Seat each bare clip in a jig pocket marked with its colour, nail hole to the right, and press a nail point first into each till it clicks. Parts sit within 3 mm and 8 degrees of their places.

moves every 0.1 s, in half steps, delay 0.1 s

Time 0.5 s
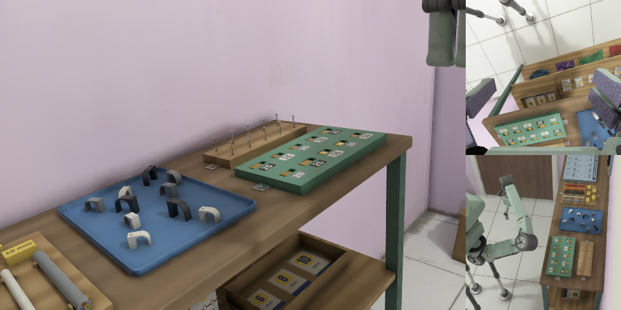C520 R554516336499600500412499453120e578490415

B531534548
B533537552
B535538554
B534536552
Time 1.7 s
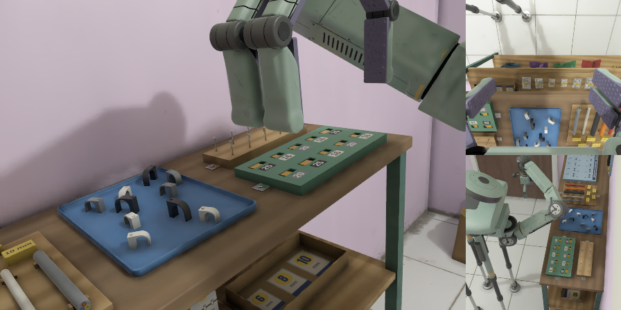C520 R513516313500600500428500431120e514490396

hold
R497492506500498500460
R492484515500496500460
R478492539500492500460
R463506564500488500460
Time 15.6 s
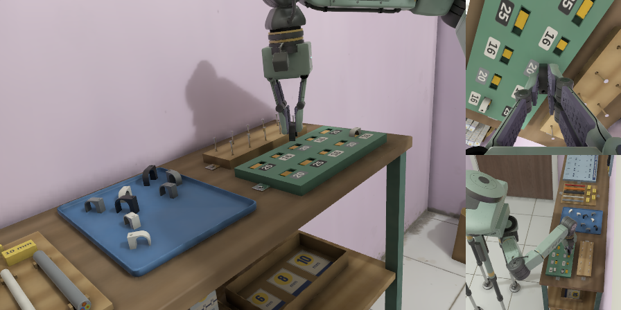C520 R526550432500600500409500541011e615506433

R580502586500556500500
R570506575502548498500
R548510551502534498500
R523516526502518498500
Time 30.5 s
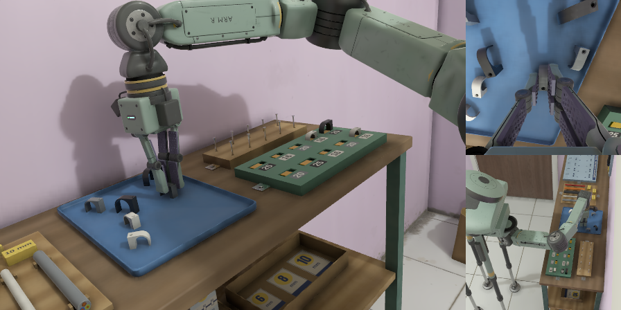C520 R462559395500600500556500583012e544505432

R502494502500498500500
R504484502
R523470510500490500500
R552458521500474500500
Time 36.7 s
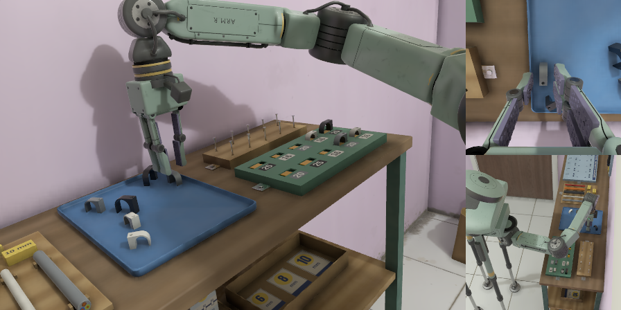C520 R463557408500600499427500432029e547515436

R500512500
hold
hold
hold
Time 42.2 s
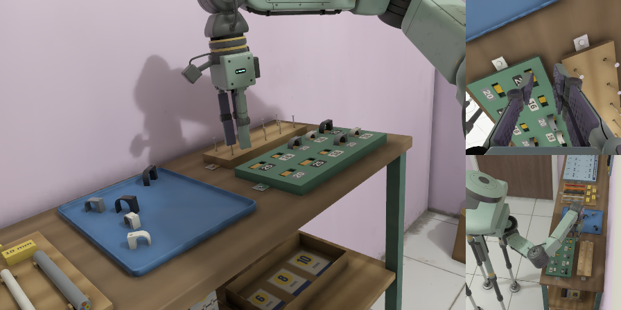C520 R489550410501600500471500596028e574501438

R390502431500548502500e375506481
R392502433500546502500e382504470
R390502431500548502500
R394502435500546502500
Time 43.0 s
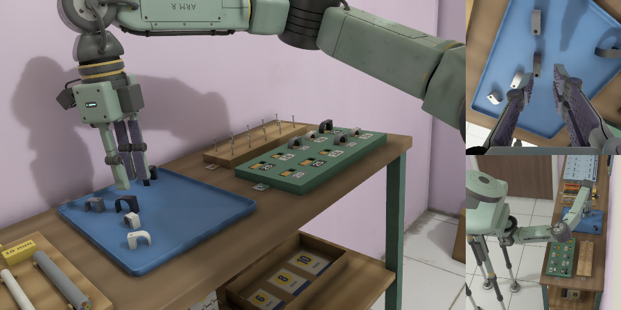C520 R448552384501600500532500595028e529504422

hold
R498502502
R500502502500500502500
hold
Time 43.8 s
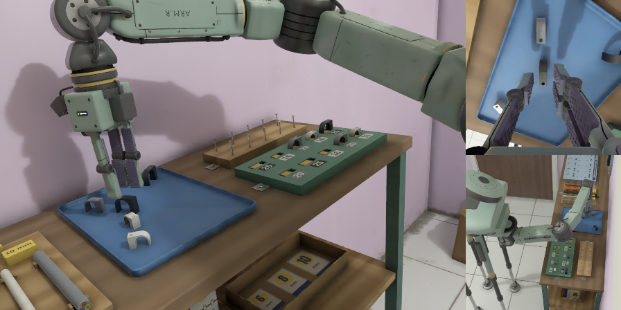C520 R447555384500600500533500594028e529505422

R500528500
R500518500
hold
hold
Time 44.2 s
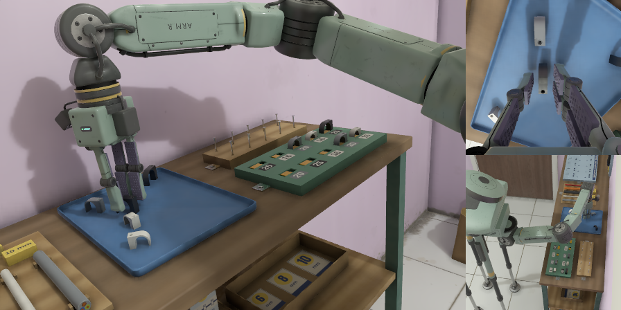C520 R447559384500600500534500594028e528507423

hold
R500500498500500500480
hold
R500500500
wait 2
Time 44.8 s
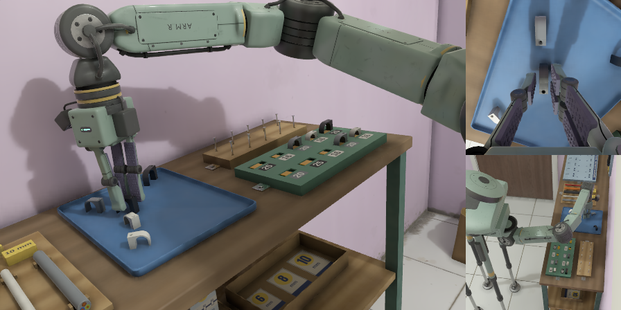C520 R447559384500600500534500594013e528507423

hold
hold
R500500500500500500495
R502494500500498500500
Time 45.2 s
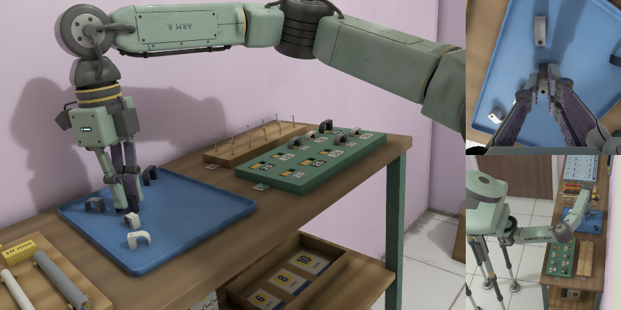C520 R447559384500600500534500594012e528507423

R506484501
R525470507500490500500
R554460516500478500500
R583464527500466500500
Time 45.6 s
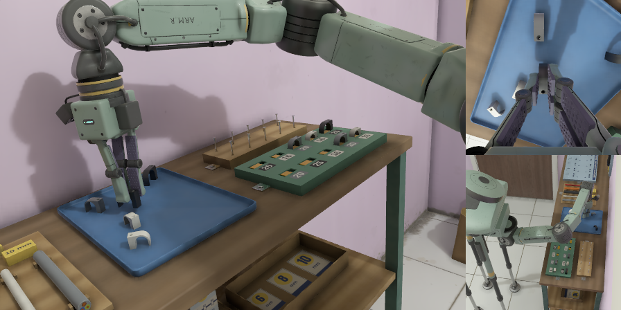C520 R451554385499600500528500596011e534504426

R606480535500456498500
R619496538500450498500
R621500539500448498500
R623500539500448498500
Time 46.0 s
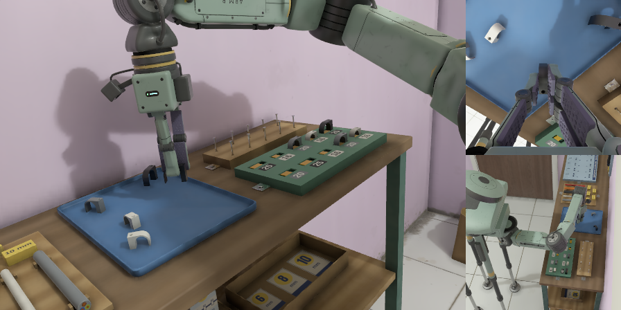C520 R474551392499600501495499600011e556505437

R621500537500450496500
R623502539500450496500e623516521
R623500539500448498500e630514510
R619502538500450498500e635508498
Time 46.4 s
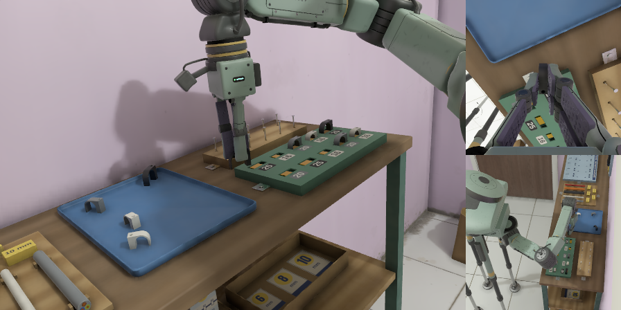C520 R501551400499600501458499591011e583510441

R610506534500454498500e633498482
R589510527498462498500e610498476
R554514516498476498500e565508485
R523514510500490498500e526514497
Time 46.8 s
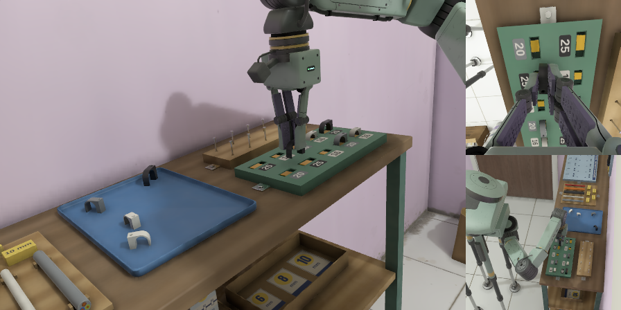C520 R521552406499600500434499575011e604510438

Re506504499
R502500500
hold
R500500500
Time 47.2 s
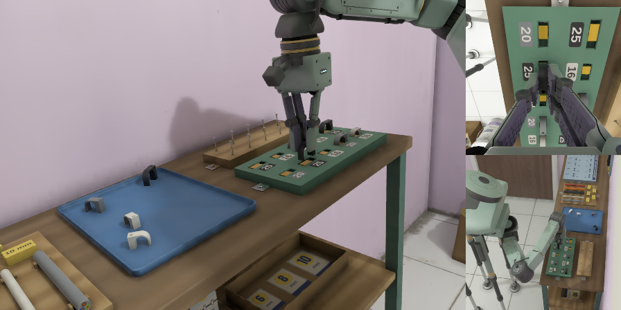C520 R524553407500600500431500572011e607512437

R500504500
R500510500500498500500
R498516500
R498518500
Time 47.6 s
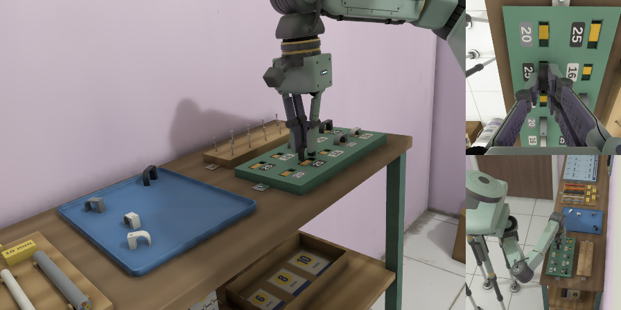C520 R524555407499600500430500572011e607513438

R500514500
hold
hold
hold
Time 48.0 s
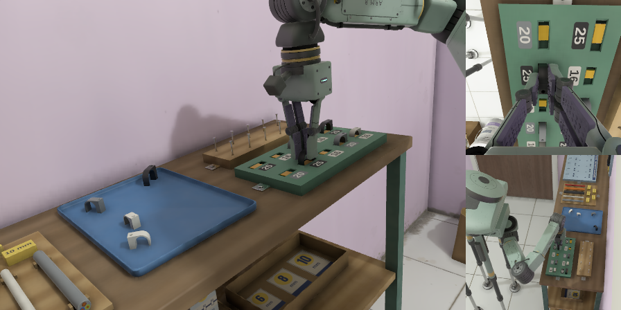C520 R524557407499600500430499572011e607513438

R500502500500500500517
hold
hold
hold
hold
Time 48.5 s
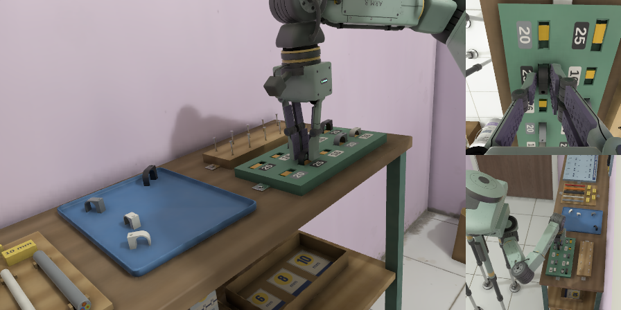C520 R524557407500600500430499572027e607514438

hold
R500492500
R500480500
R492470497500506500500
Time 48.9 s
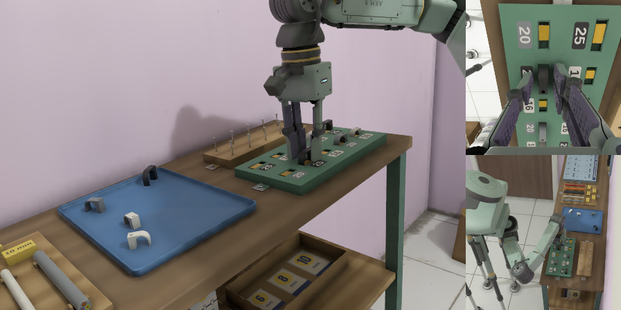C520 R524556407499600500430499572029e607513438

R477466488500516498500
R449474473500532498500
R413488457500552500500
R392498447500568500500e375458501
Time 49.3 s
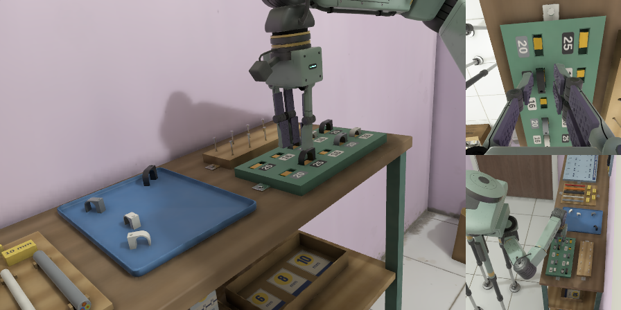C520 R515550403500600500444500583029e595502437

R381500442500574502500e354494506
R377502439500576502500e347510498
R377502437500578502500e353502482
R379500439500576502500e362506471
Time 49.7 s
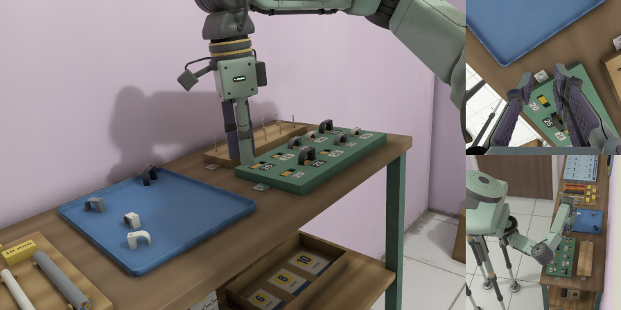C520 R490550391501600500496500600029e563500436

R377500439500578502500e369502456
R379504441500576502500e374512449
R385506444500572502500e389510443
R409510453500558502500e418502448
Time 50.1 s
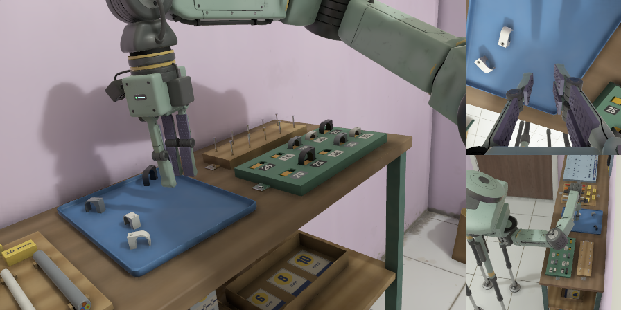C520 R464550378501600500550500586029e535502425

R440516470500538502500
R470516487500518502500
hold
hold
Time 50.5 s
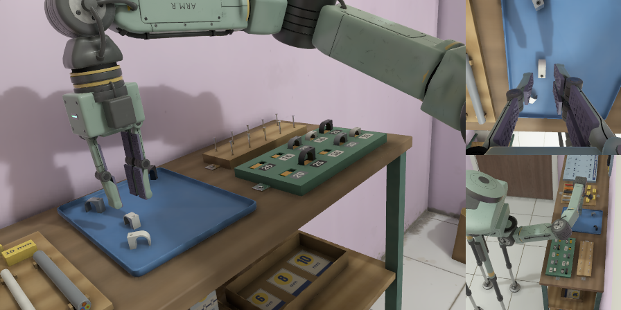C520 R452553372501600500570499571029e528502420

R500500500500500502500
R500500500
hold
R500508500
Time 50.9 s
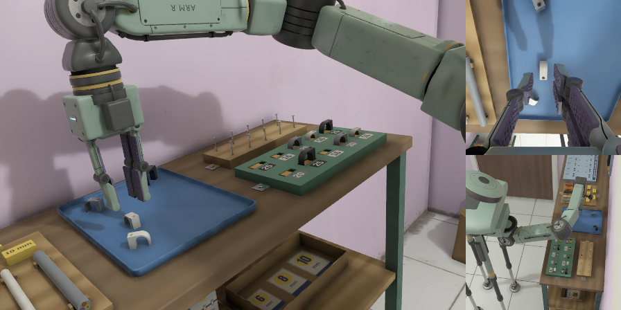C520 R452553372500600500570500571029e528502420

R498524500
R498532502
R500528500
R502520500
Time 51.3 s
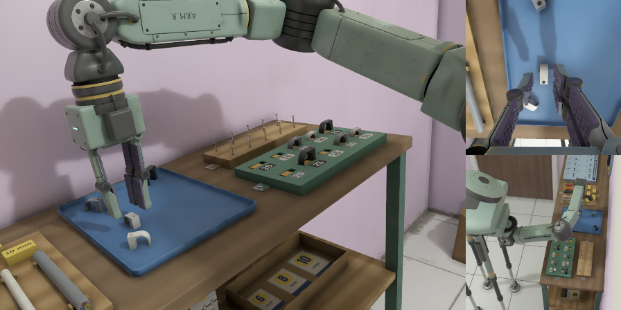C520 R452558372500600500570500571029e528505421

hold
hold
hold
R500500500500500500479
hold
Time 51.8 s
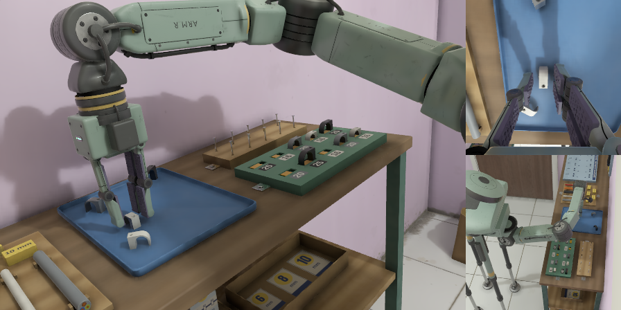C520 R452560372500600500570500571029e528505422

hold
hold
hold
hold
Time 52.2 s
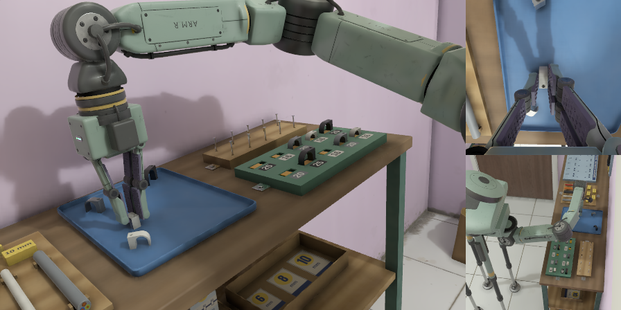C520 R452560372500600500570500571012e528505422

hold
R500500500500500500495
R500494502500498500500
R504482504500496500500
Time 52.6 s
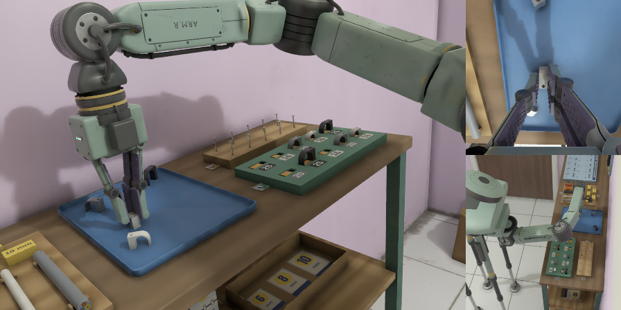C520 R452559372500600500570500572012e528505422

R524466514500488500500
R553446528500472500500
R581446544500456500500
R600464556500446500500
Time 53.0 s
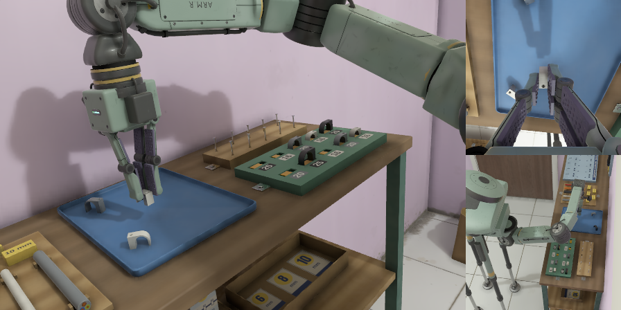C520 R463549378499600500554500584012e538501427

R611484563500440498500e601524560
R616496566500438496500e605540557
R613500564500438496500
R613500564500436498500e622522533
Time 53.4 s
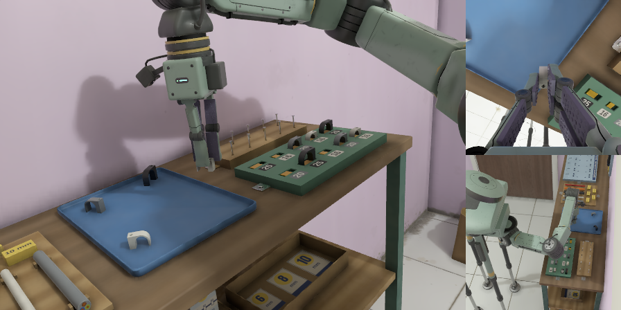C520 R487547391499600500512500599012e561508439

R615500564500436498500e641498517
R615502562500438498500e647492502
R613502562500438498500e644496489
R615502564500438498500e646502476
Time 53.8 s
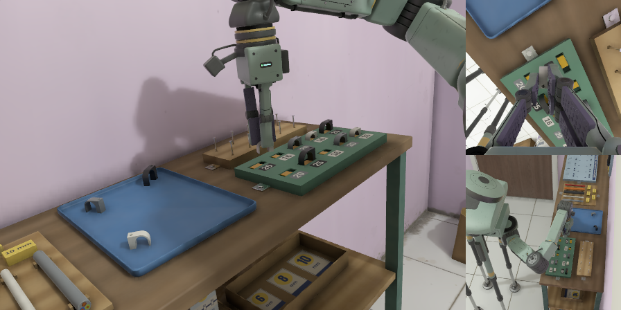C520 R512547405499600500466500594012e593508440

R609502561500440498500e637506467
R594502552500448498500e617504461
R571512539500462498500e585504465
R538526520500478498500e546512483
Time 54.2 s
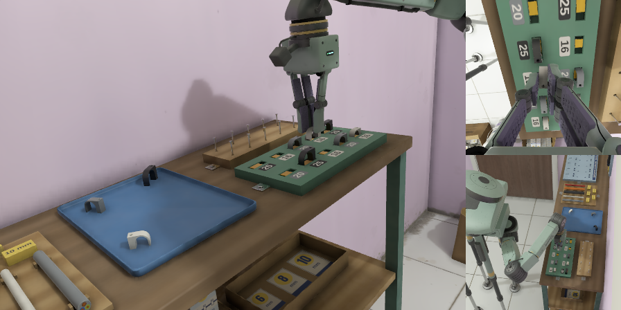C520 R532548416499600499433500575012e619510432

R513532509
R504528504
R502516500502500500500
R500506498
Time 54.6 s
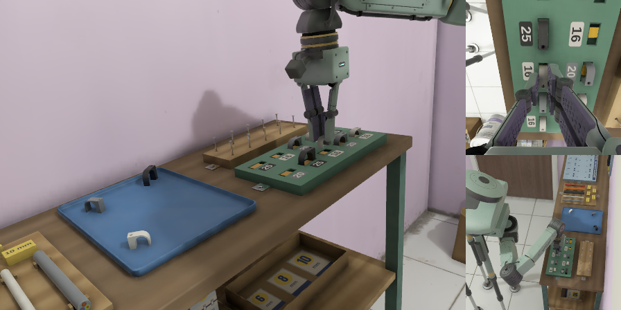C520 R534554417500600500431500572012e621512432

hold
hold
hold
R500506502
R500514502
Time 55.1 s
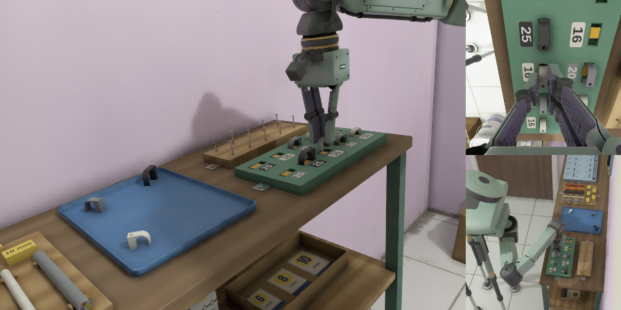C520 R534555417500600500431500572012e621513432

R500518500
R500516500
R500510500
hold
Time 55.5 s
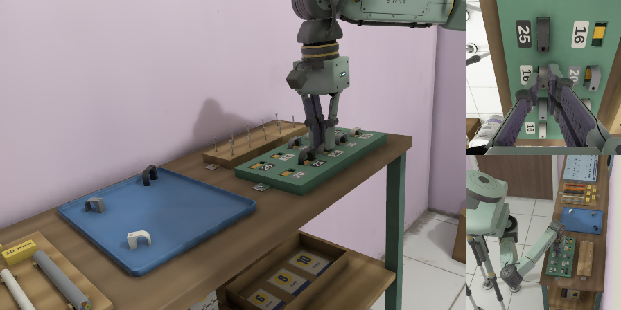C520 R534558417500600500431500572012e621514432

hold
R500502500500500500516
hold
hold
R500500500
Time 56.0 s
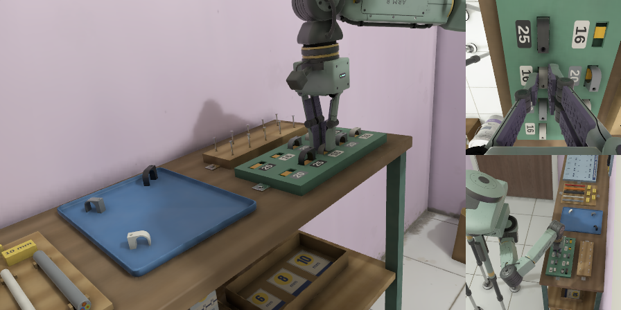C520 R534558417500600500431500572015e621514432

hold
hold
R500498500
R498486500
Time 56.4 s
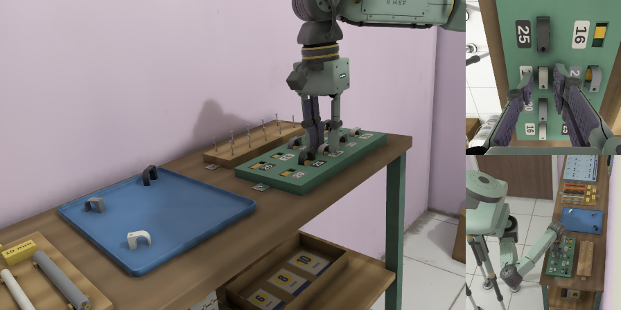C520 R534558417500600500431500572028e621514432

R494474501500498500500
R470460497500494500500
R437456497498488500500
R403472494500482500500
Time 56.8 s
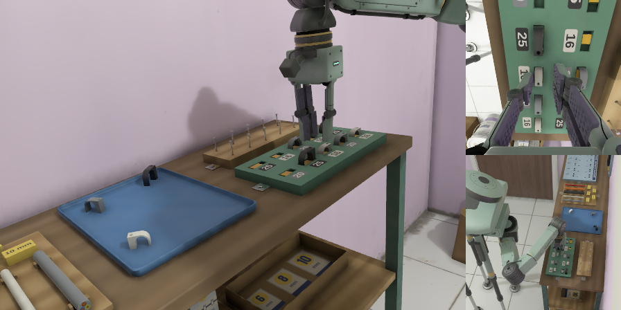C520 R527550417500600500427500569028e613509435

R379490493500476500500
R366498492500474500500
R362500493500474502500
R362502493500474502500
